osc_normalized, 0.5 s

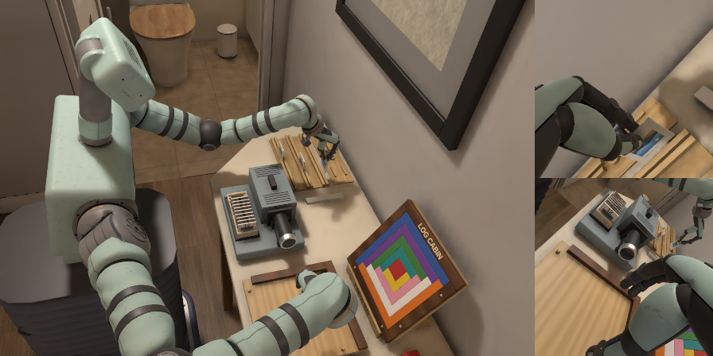R 443 -350 172, 0 0 -100, 18 98 0, 68, tips 13 -1 104, 18 80 105, 4 79 105. L 687 139 104, 0 0 -100, -100 5 0, 0, tips 13 -32 105, 18 -44 106, 3 -44 105. Base. Camera 206 -782 1013, 22 67 -71, 96 -26 5

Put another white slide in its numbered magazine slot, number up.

[0.000, 0.000, 0.000, 0.000, 0.000, 0.000, -0.70, 0.000, 0.000, 0.000, 0.000, 0.000, 0.000, 0.000, 0.000, 0.000, -0.266, -0.077, 0.482, -0.051, -0.003, -0.512, 1.00, 0.000, 0.000, 0.000, 0.000, 0.000, 0.000, 0.000, 0.000, 0.000, 0.000, 0.000, 0.000]
